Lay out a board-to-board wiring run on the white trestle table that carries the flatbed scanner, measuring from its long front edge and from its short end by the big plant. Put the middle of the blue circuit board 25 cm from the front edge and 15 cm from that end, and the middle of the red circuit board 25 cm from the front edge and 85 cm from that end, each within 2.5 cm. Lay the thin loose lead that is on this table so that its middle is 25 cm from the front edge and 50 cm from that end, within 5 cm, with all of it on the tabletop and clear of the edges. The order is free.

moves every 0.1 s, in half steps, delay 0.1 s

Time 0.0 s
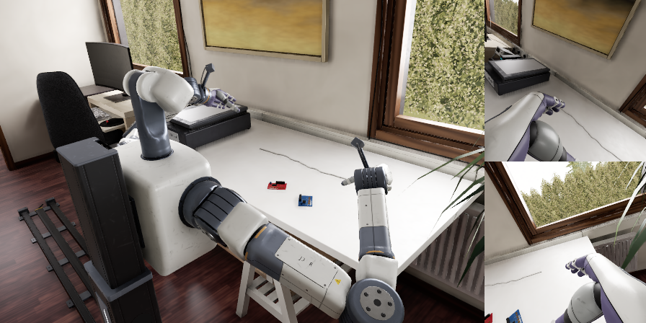C525 R580631491474557578594495534096t515488623i521606624m504606625r487607622l472604602e546635370 L486597591579560515515505401096t515512623i521394624m504394625r487393622l472396602e390619585

hold
B500505497
B500516490
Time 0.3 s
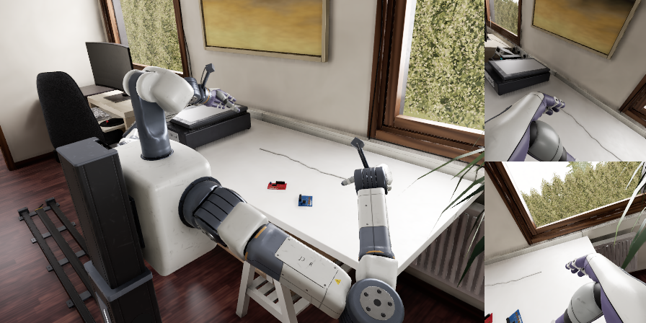C525 R580631491474557578594495534096t515488623i521606624m504606625r487607622l472604602e546635370 L486597591579560515515505401096t515512623i521394624m504394625r487393622l472396602e390619585

B500532481
B500545473
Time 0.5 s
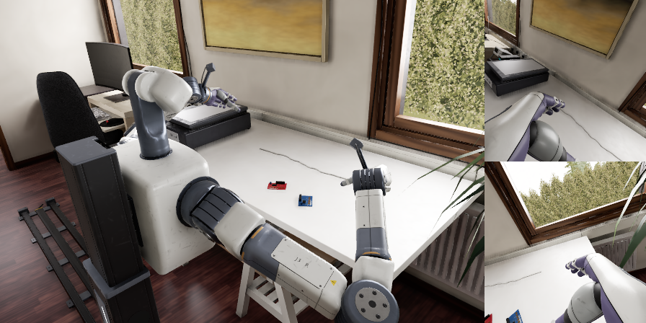C525 R578632491476557579594495533096t515488623i521606624m504606625r487607622l472604602e544635371 L486597592579560513513505401096t515512623i521394624m504394625r487393622l472396602e390619588

B499555467
B497558465
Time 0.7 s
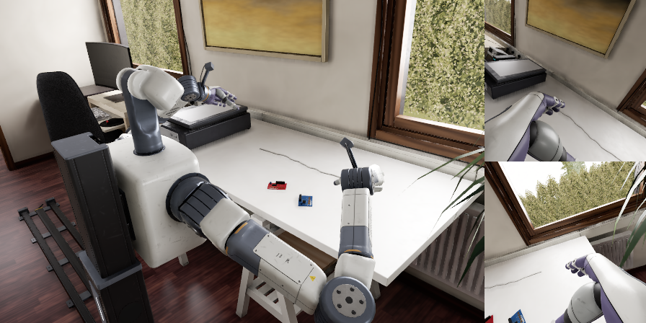C525 R573631493479557580596495529096t515488623i521606624m504606625r487607622l472604602e535635373 L485597598579560510509505401096t515512623i521394624m504394625r487393622l472396602e390619596

B496555466
B495548470
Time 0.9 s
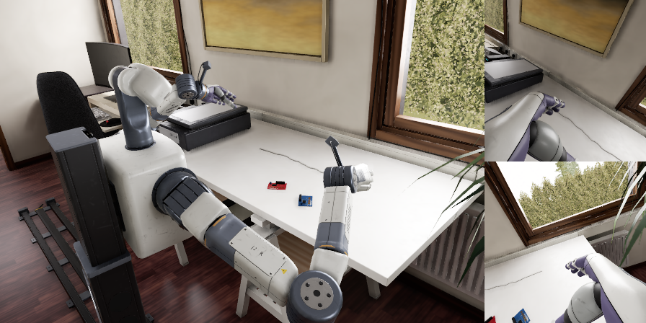C525 R566631495483557580597495523096t515488623i521606624m504606625r487607622l472604602e522635377 L484597604580560506504505400096t515512623i521394624m504394625r487393622l472396602e389619607

B495536478
B497521487
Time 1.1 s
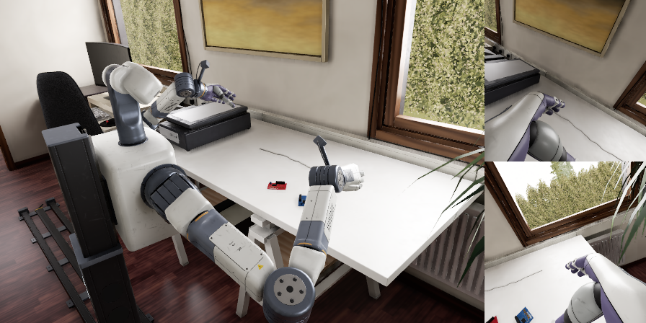C525 R560631496487557581598495519096t515488623i521606624m504606625r487607622l472604602e511635380 L483597609580560502499505400096t515512623i521394624m504394625r487393622l472396602e388619616

B499506494
B500499490
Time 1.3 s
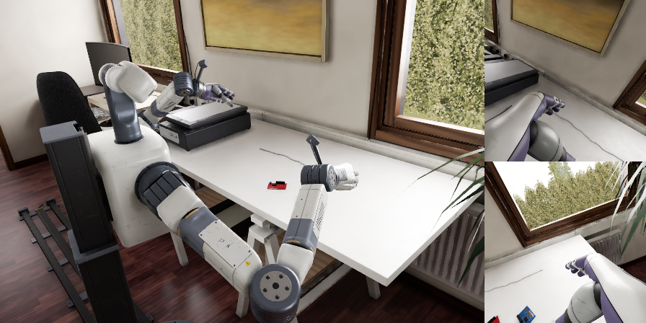C525 R558631497488557581598495518096t515488623i521606624m504606625r487607622l472604602e505635382 L482597611580560501498504400096t515512623i521394624m504394625r487393622l472396602e388619621

B501498478
B500499464
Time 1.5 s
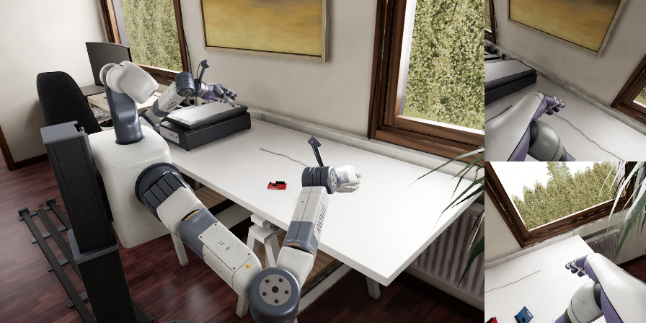C525 R559631493490557582599495516096t515488623i521606624m504606625r487607622l472604602e504635381 L486597608580560500496505400096t515512623i521394624m504394625r487393622l472396602e389619621

B500500452
B500501442
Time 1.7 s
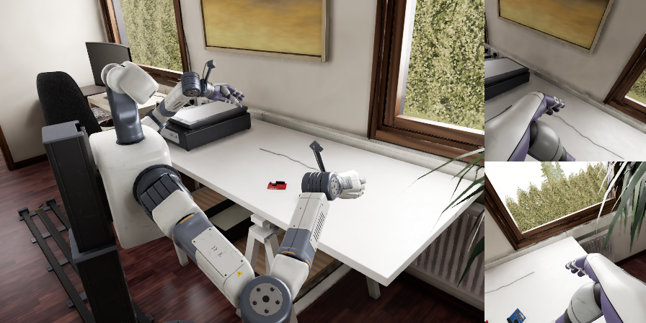C525 R560631484494557582599495510096t515488623i521606624m504606625r487607622l472604602e499635376 L493597603580560495490505401096t515512623i521394624m504394625r487393622l472396602e397619621

B500501434
B500500428
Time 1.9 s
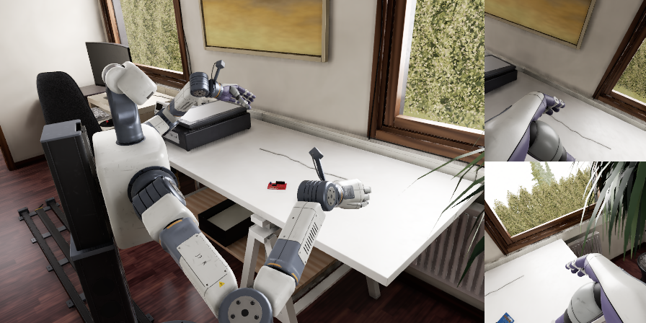C525 R559631470502557582600495501096t515488623i521606624m504606625r487607622l472604602e491635369 L504597595579560488481505402096t515512623i521394624m504394625r487393622l472396602e408619622

B500500423
B500500422
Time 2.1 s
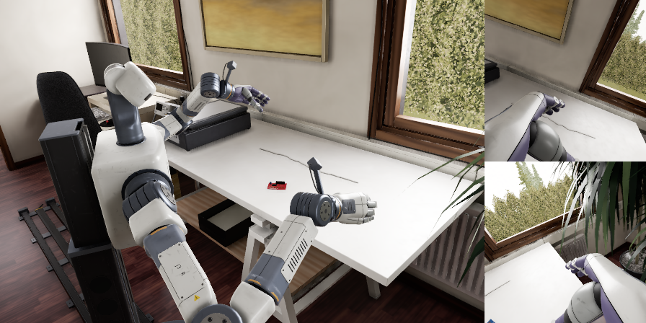C525 R558631453511557582599495490096t515488623i521606624m504606625r487607622l472604602e479635360 L516597583577560479471505405096t515512623i521394624m504394625r487393622l472396602e424619621

B500500423
B500500425
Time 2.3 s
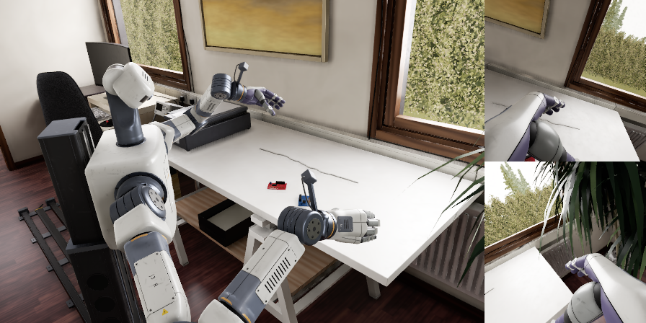C525 R554631436520557580598495479096t515488623i521606624m504606625r487607622l472604602e464635353 L527597570574560470460505409096t515512623i521394624m504394625r487393622l472396602e440619617

B500500430
B500500438
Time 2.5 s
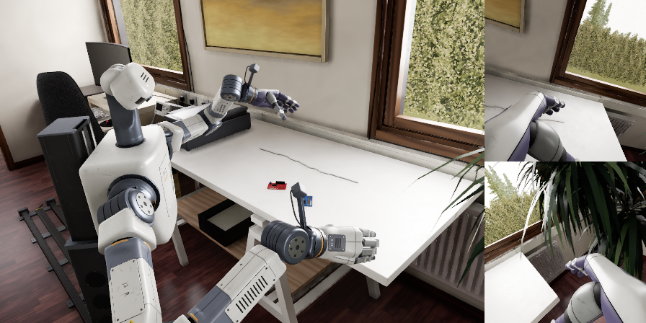C525 R548631419529557577595495468096t515488623i521606624m504606625r487607622l472604602e450635347 L537597556571560462450505414096t515512623i521394624m504394625r487393622l472396602e455619613

B500500446
B500500458
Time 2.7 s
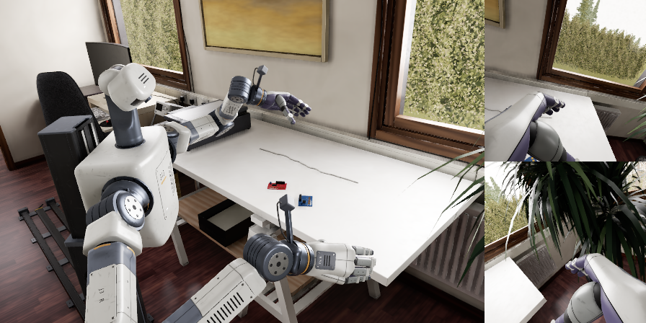C525 R542631407536557574591495460096t515488623i521606624m504606625r487607622l472604602e437635343 L543597543567560456442505418096t515512623i521394624m504394625r487393622l472396602e468619607

B500500470
B500500482
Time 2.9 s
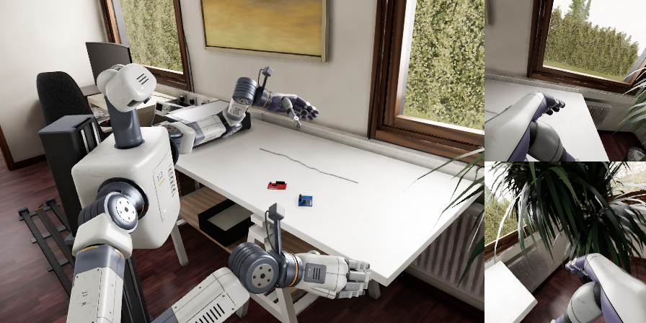C525 R537631399540557572589495455096t515488623i521606624m504606625r487607622l472604602e428635341 L546597535564560453438505422096t515512623i521394624m504394625r487393622l472396602e476619603

hold
hold
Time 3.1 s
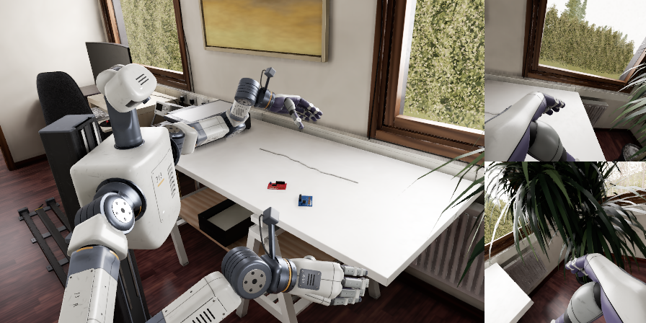C525 R536631396541557571588495453096t515488623i521606624m504606625r487607622l472604602e423635341 L548597532563560451436505423096t515512623i521394624m504394625r487393622l472396602e480619600

hold
hold
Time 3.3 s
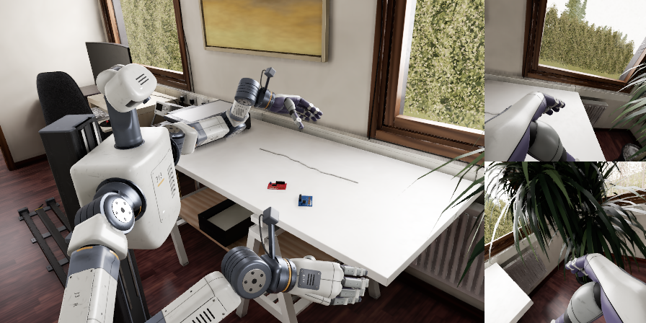C525 R536631396541557571588495453096t515488623i521606624m504606625r487607622l472604602e423635341 L548597533563560451436505423096t515512623i521394624m504394625r487393622l472396602e480619600

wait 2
Li499500500m500504500
Li498500500m500524497r500516501l500505502
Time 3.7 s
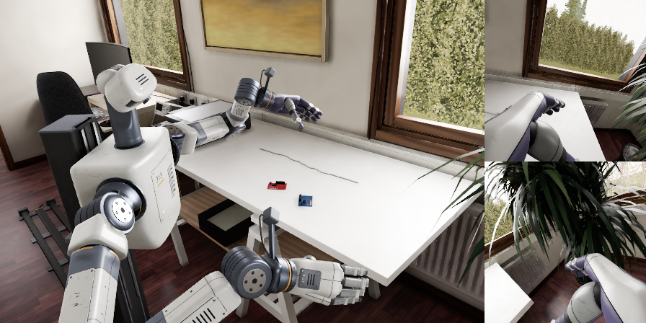C525 R536631396541557571588495453096t515488623i521606624m504606625r487607622l472604602e423635341 L548597533563560451436505423096t515512623i521394624m504394625r487393622l472396602e480619600

Li496500500m501550480r500543492l502529507
Li495500500m502554456r502561465l506557491
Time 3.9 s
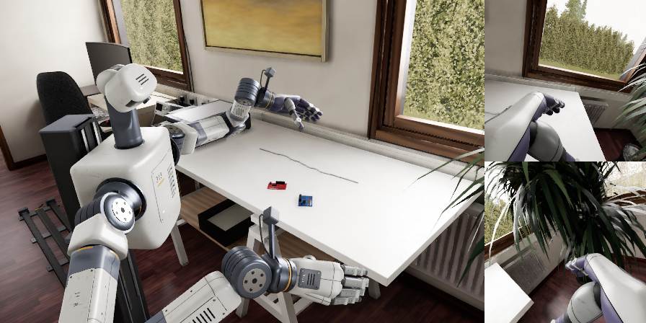C525 R536631396541557571588495453096t515488623i521606624m504606625r487607622l472604602e423635341 L548597533563560451436505423096t515512623i520394624m504403625r487397622l472397603e480619600

Lm502533457r503546448l507557463
Lm501511475l504531455
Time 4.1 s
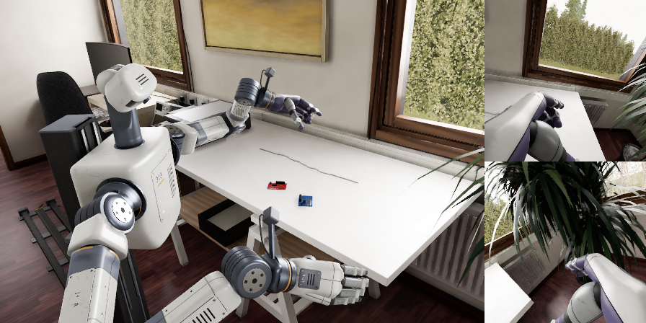C525 R536631396541557571588495453096t515488623i521606624m504606625r487607622l472604602e423635341 L548597533563560451436505423077t515512623i517394624m505445603r488440610l474430608e480619600

Lm500502493l500507468
Lm500501495l500500490
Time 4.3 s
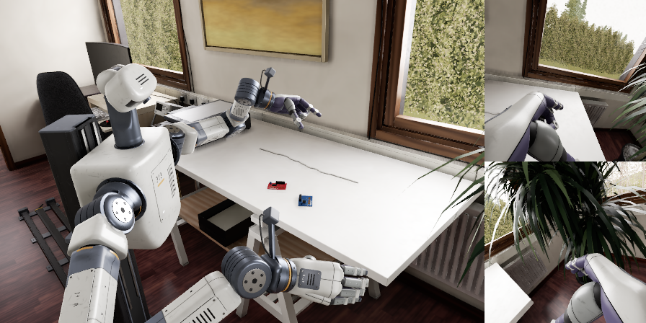C525 R536631396541557571588495453096t515488623i521606624m504606625r487607622l472604602e423635341 L548597533563560451436505423071t515512623i515396624m506456579r490460574l479462573e480619600

Lt500497501i500503501r500500496l501500496
L499510506t500488501i500512501
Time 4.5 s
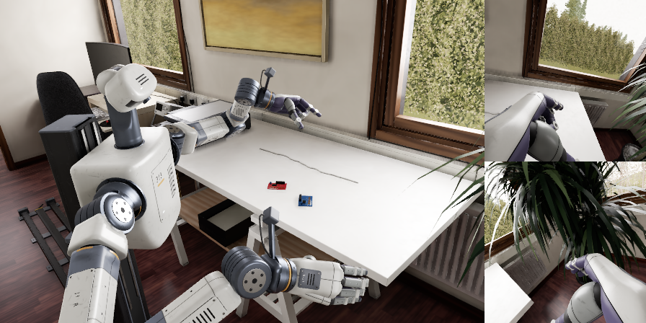C525 R536631396541557571588495453096t515488623i521606624m504606625r487607622l472604602e423635341 L548597533563560451436505423071t515512623i515396624m506456577r490460570l478462562e480619600

L499526512502502500500t500489501i500512501
L500550525503512503500t500488500i500510499
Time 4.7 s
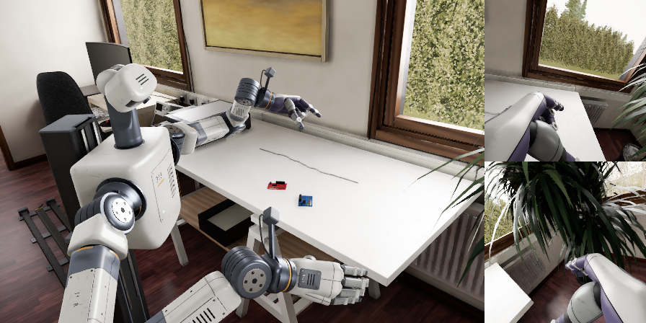C525 R536631396541557571588495453096t515488623i521606624m504606625r487607622l472604602e423635341 L548598533563560451436505423064t515508624i515402626m506456574r490460567l479461561e479619601

L500570535507522504500t500489500i500510500
L500584543511530505500t500488500i500511500
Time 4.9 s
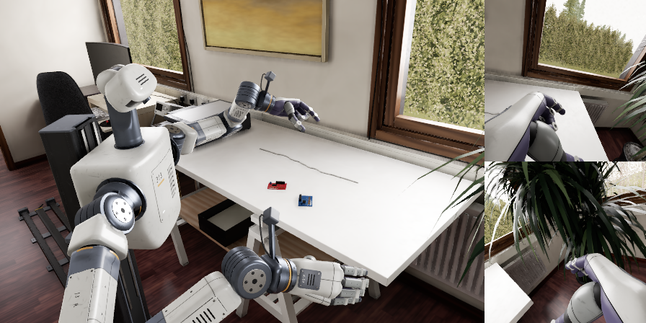C525 R536631396541557571588495453096t515488623i521606624m504606625r487607622l472604602e423635341 L548602535562561450434505425051t515500624i515410626m506457574r490460567l479461560e474620604

L499588547515534506500t500487500i500512500
L499590547515536508500t500489500i500511500
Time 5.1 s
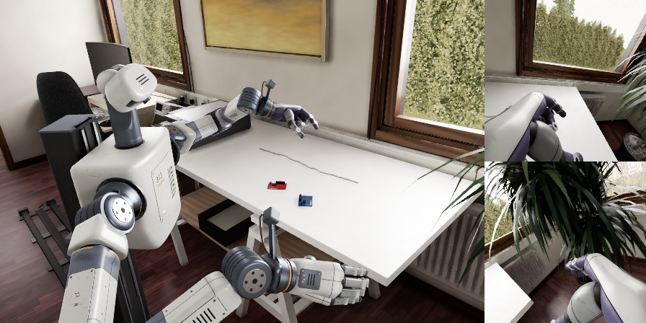C525 R536631397541557571588495453096t515488623i521606624m504606625r487607622l472604602e423635341 L548610539556564447427507432040t515492624i515417626m506457574r490460567l479461560e462618611

L500590545515538508500t500490500i500512500
L502592546515538508500t500491500i500507500
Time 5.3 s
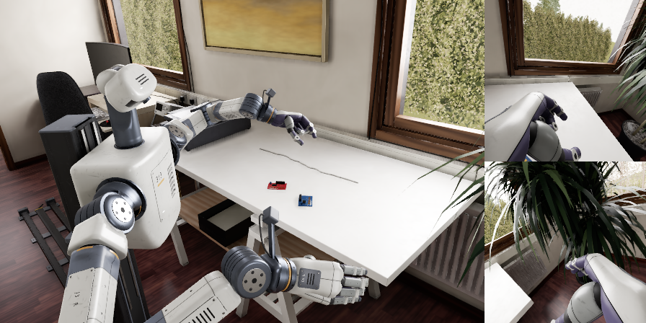C525 R536631397541557571588495453096t515488623i521606624m504606625r487607622l472604602e423635341 L547619543547568444419508442029t515485624i515424626m506457574r490460567l479461560e450611615

L503592548515538508500t500491500i500506500
L503592548515538508500t500495499i500509498r500500499l500499499
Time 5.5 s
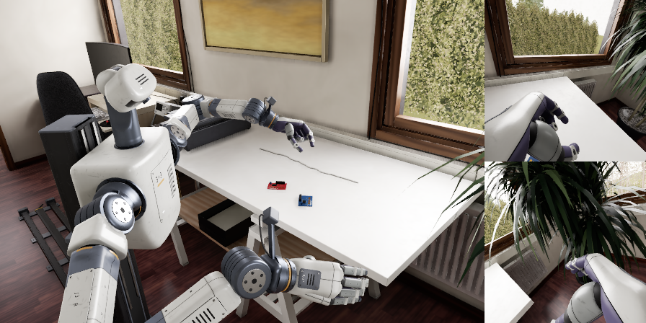C525 R536631396541557571588495453096t515488623i521606624m504606625r487607622l472604602e423635341 L547628547538572442412509453020t515479625i515430626m506457574r490460567l479461560e443603616

L504590546515538506500t500499500i500503500
L502590546515536506500t500492498i501508498l500500499
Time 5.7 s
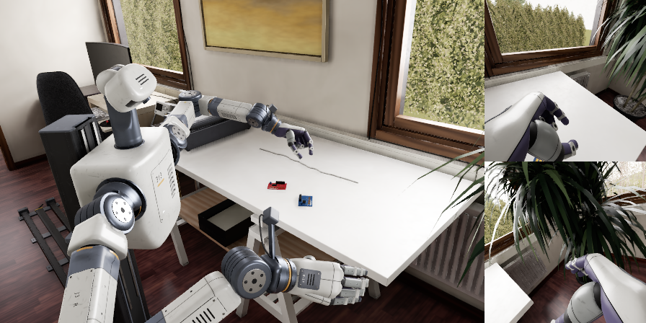C525 R536631396541557571588495453096t515488623i521606624m504606625r487607622l472604602e423635341 L547637552528576441406508466014t515474624i515434625m506457574r490460566l479461560e440600617

L502592546515536506500t502479494i503519494m500500497r500500497l500500498
L502592546515538508500t500498500i500501500m500499500r500499500l500500501
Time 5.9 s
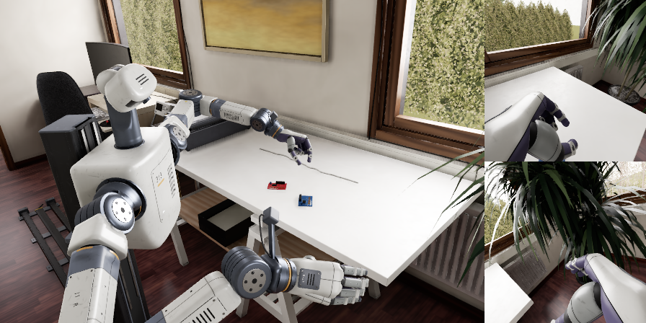C525 R536631396541557571588495453096t515488623i521606624m504606625r487607622l472604602e423635341 L547646556520579442403508478011t515473624i516437625m506457574r490460566l479461559e440599616

L502592546515540508500t499506502i498490502m500500501r500500501l500500501
L500588543515538506500
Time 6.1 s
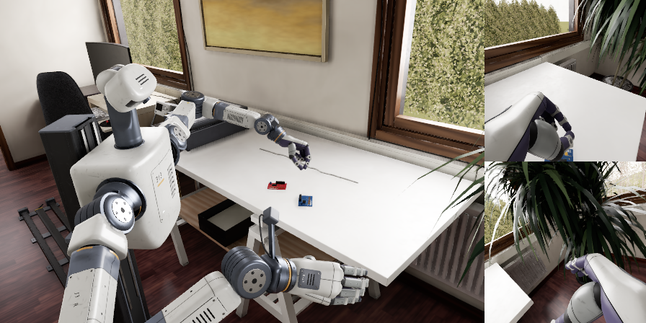C525 R536631396541557571588495453096t515488623i521606624m504606625r487607622l472604602e423635341 L546656561511582444401506490000t516462621i517447622m506456573r490460564l479461558e442602616

L501584541515536506500i499494501
L500576537513530505500
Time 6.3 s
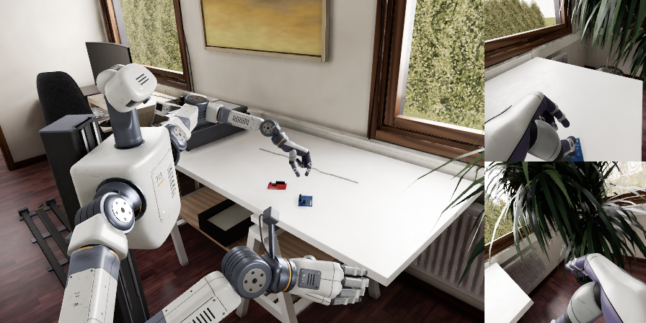C525 R536631396541557571588495453096t515488623i521606624m504606625r487607622l472604602e423635341 L546665565501585447400504503009t515470624i515436625m506456574r490460566l479461559e445607616

L500566535509522504500t500501500
L499550529508512502500
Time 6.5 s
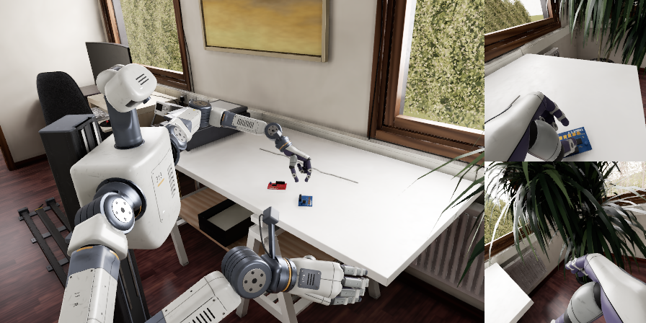C525 R536631396541557571588495453096t515488623i521606624m504606625r487607622l472604602e423635341 L546672569494587451401501514011t515471624i515435625m506456574r490460566l479461559e448612616

L499532522504506501500
L498516510
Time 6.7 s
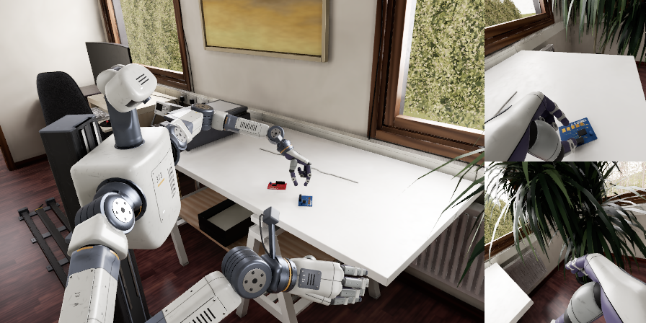C525 R536631396541557571588495453096t515488623i521606624m504606625r487607622l472604602e423635341 L546678572491588454402500519011t515472624i515435625m506456574r490460566l479461559e449615615

L499506504
hold
